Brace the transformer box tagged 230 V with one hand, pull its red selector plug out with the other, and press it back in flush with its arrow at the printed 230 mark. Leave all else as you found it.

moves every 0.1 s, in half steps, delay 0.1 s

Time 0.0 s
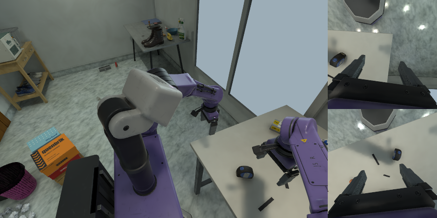C542 R583649318500600500477500597094e549586242 L544668390500600500477500597094e490566345

hold
B500500502
B500500506
B500500512
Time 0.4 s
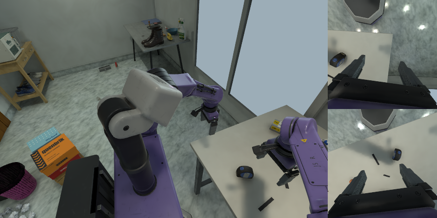C542 R583649319500600500477500597094e549586242 L544668390500600500477500597094e490566345

B500500519
B500500526
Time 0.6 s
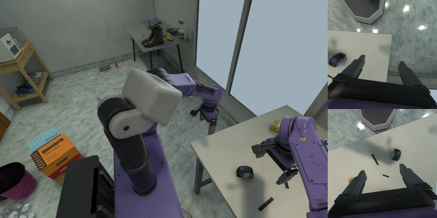C542 R583649320500600500476500597094e550586244 L542668391500600500476500597094e489566345

L498500501 B500500532
R498500501 B500500538
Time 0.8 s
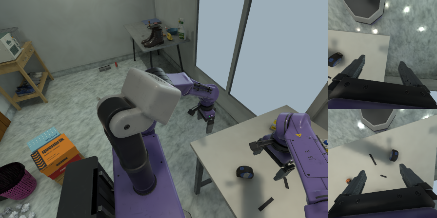C542 R582649324500600500473500596094e551586246 L539668394500600500472500596094e488566346

L498500501 B500500544
R498500501 B500500550
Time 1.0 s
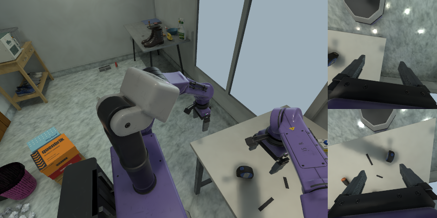C542 R580649330500600500468500595094e554586251 L534668398500600500468500595094e485566347

L498500501 B500500555
B500500560
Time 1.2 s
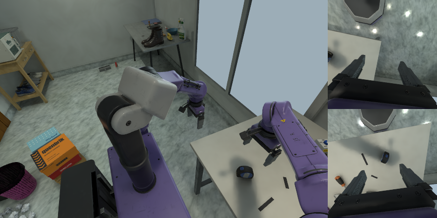C542 R578649338500600500461500592094e557586257 L527668402500600500461500592094e481566348

R498500501 B500500564
B500500569
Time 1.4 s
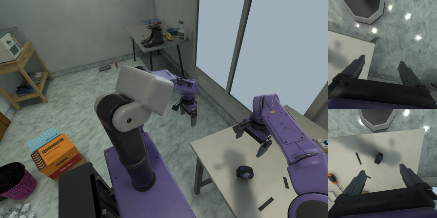C542 R574649348500600500454500589094e559586265 L517668407500600500454500589094e477566350

L497500500 B500500573
R498498501 B500500577
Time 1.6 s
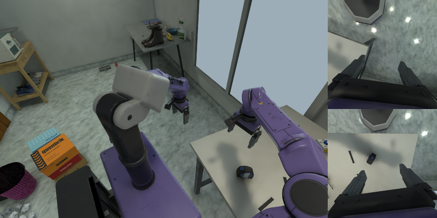C542 R568649358500600500446500584094e562586275 L506668412500600500445500584094e472566351

B500500580
B500500584
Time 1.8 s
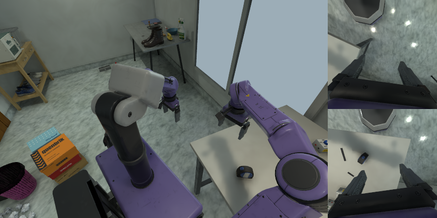C542 R561649369500600500437500578094e563586285 L493668416500600500437500577094e465566351

B500500586
B500500588
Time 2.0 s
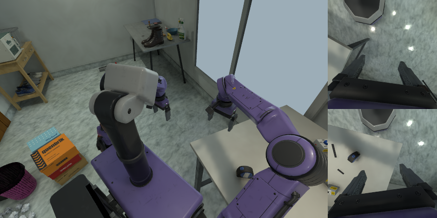C542 R551649380500600500428500570094e564586297 L479668418500600500428500570094e459566351

R500500500 B500500590
B500500592
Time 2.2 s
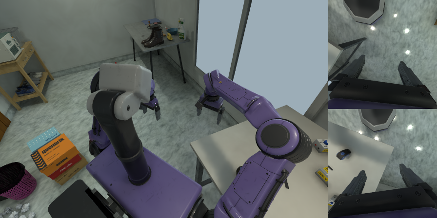C542 R540649390500600500420500560094e563586310 L464668419500600500420500560094e452566350

B500500592
B500500592
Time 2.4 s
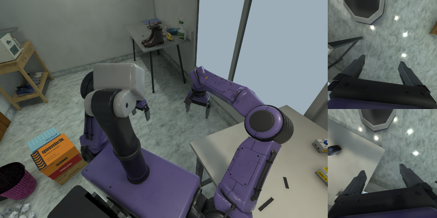C542 R527649399500600500413500550094e560586322 L448668418500600500413500549094e445566348

B500500592
B500500592
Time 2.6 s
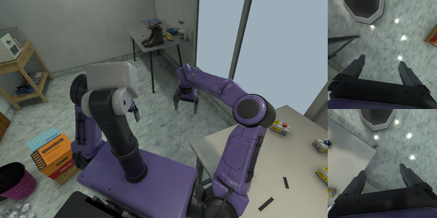C542 R513649407500600500407500538094e556586335 L432668415500600500407500538094e438566345

B500500591
B500500589
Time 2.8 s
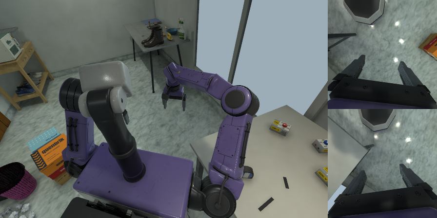C542 R498649412500600500403500526094e550586346 L416668410500600500403500525094e432566342

B500500587
B500500584
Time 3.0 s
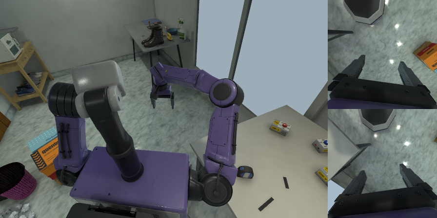C542 R483649416500600500401500513094e543586357 L402668403500600500401500513094e426566337

B500500582
B500500578
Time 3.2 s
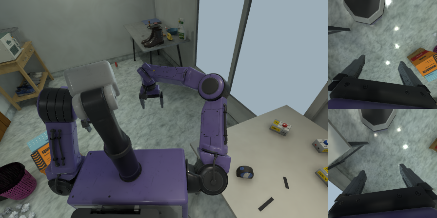C542 R469649417500600500400500501094e535586366 L390668395500600500400500501094e421566333

B500500575
B500500570
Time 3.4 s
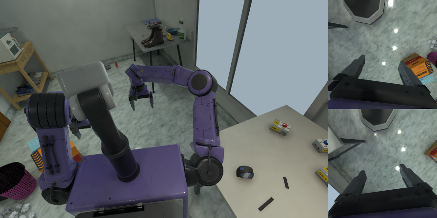C542 R455649417500600500401500490094e526586373 L379668386500600500401500490094e417566328

B500500566
B500500561
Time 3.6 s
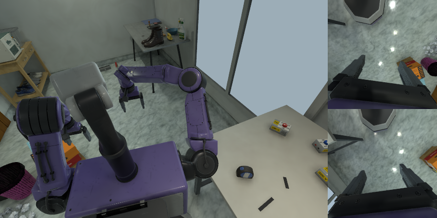C542 R443649415500600500402500480094e518586379 L370668377500600500402500480094e414566323

B500500556
B500500550
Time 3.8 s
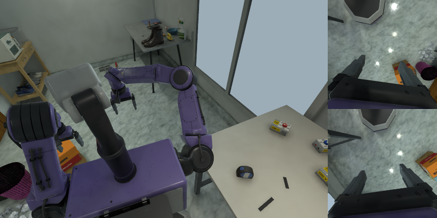C542 R430649412500600500405500469094e507586385 L362668367500600500405500469094e411566316

L501500502 B500500545
R503500500 B500500539
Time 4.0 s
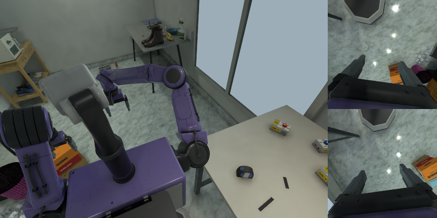C542 R423649410500600500407500464094e504586387 L358668361500600500407500464094e411566314

B500500534
B500500527
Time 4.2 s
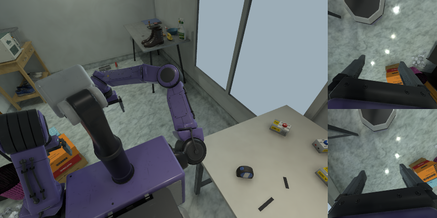C542 R417649408500600500409500459094e498586389 L354668355500600500409500459094e410566311

L501498502 B500500521
B500500514
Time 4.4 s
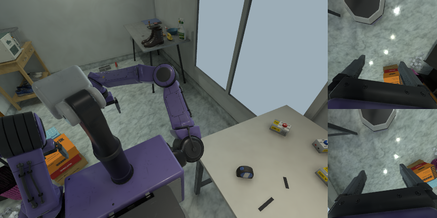C542 R412649406500600500411500455094e495586390 L352668350500600500411500455094e409566309

R501500502 B500500508
L501500502
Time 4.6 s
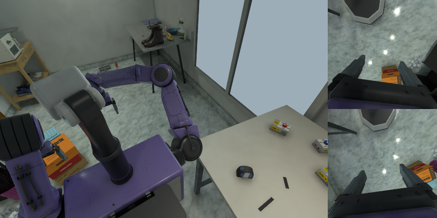C542 R410649405500600500412500453094e492586391 L351668348500600500412500453094e409566308

hold
hold
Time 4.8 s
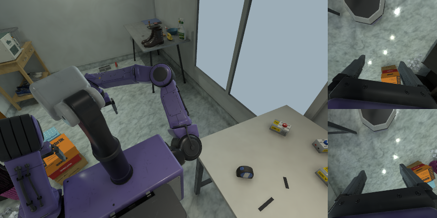C542 R409649405500600500412500453094e492586391 L351668348500600500412500453094e409566308

hold
hold
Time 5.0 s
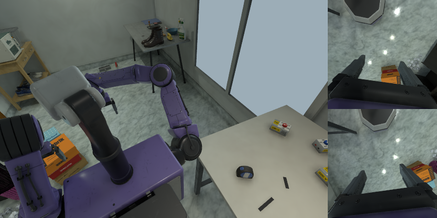C542 R409649405500600500412500453094e492586391 L351668348500600500412500453094e409566308

B503500498
B508500494
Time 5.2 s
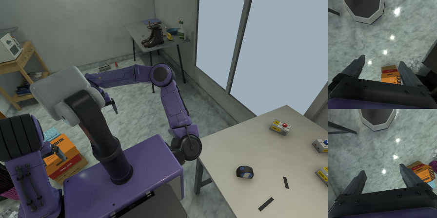C542 R409649405500600500412500453094e492586391 L351668348500600500412500453094e409566308

B514500489
B519500484
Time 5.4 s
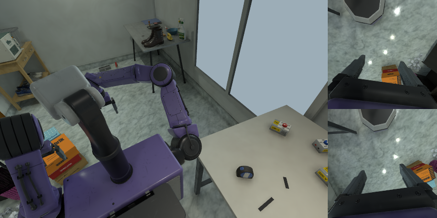C542 R410648406500600500411500454094e492586392 L350667350500600500411500454094e408566309

B525500480
B531499475
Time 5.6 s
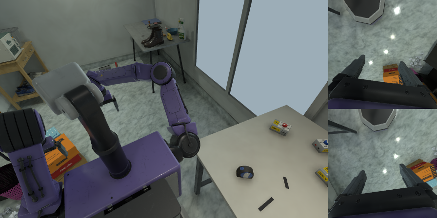C542 R410649412500600500410500456094e492586395 L350668357500600500410500456094e407566313

R501500502 B536499471
L501500504 B541499467
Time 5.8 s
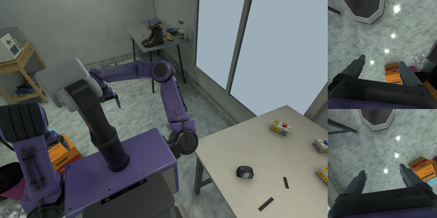C542 R412648419500600500409500459094e493586399 L349668367500600500409500459094e405566321

B547499464
B552498459
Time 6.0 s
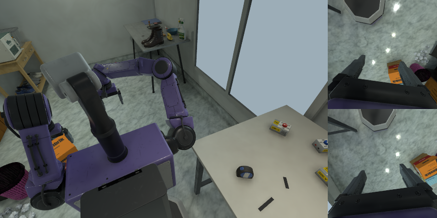C542 R414649429500600500407500463094e494586405 L349668379500600500407500463094e402566330

B556498455
B559497453
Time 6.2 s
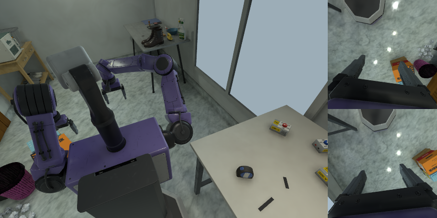C542 R418649445500600500404500471094e497586416 L349668400500600500404500470094e399566350

B563497450
B567497448
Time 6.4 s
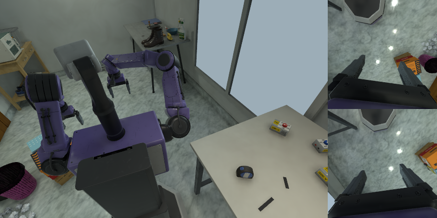C542 R422649455500600500403500476094e498586420 L351668415500600500403500476094e398566358

B571496446
B573496443
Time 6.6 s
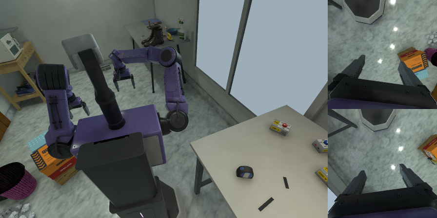C542 R428648470500600500401500483094e501586429 L354667435500600500402500483094e397566374

R503502503 B575496441
B577496441
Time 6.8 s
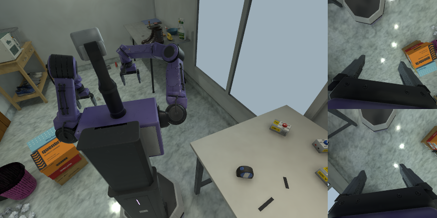C542 R436649486500600500400500491094e505586439 L359668457500600500400500491094e397566393

B578495439
R503500500 L501500502 B579495438
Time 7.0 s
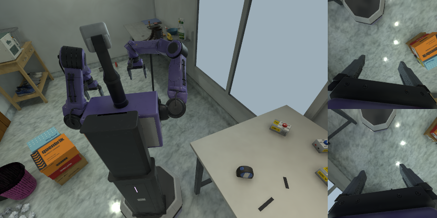C542 R446649502500600500400500500094e511586449 L367668479500600500400500500094e399566412

B580495438
B580495439
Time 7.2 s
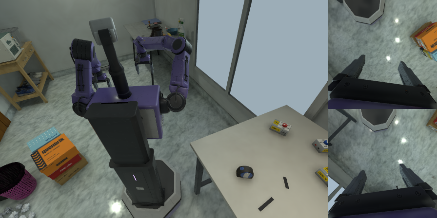C542 R457649517500600500400500509094e517586459 L377668502500600500400500509094e402567432

B579495439
B579495439
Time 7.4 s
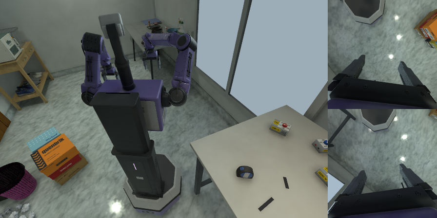C542 R470649532500600500402500518094e525586468 L389668524500600500402500517094e408567452

B578495440
B576496442
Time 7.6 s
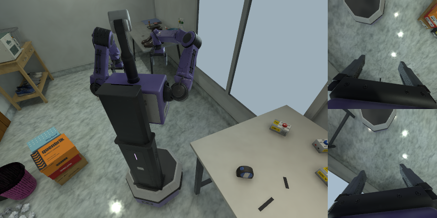C542 R484649545500600500404500526094e533586476 L402668544500600500403500526094e415567470

B573496444
B571496445
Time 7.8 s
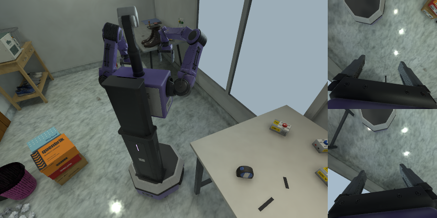C542 R498649556500600500406500534094e541586484 L416668562500600500406500534094e423567488

B568496446
B565496450
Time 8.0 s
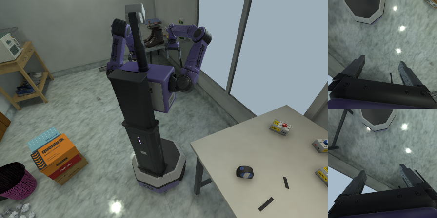C542 R512649565500600500409500542094e550586490 L431668578500600500409500541094e432567504

B562497452
B558497456
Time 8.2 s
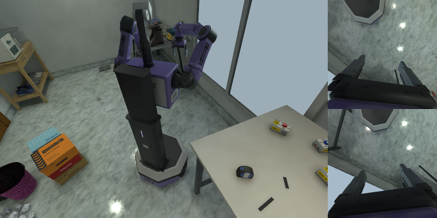C542 R530649574500600500413500550094e562586497 L450668594500600500413500549094e447567524

B553497460
B548498463
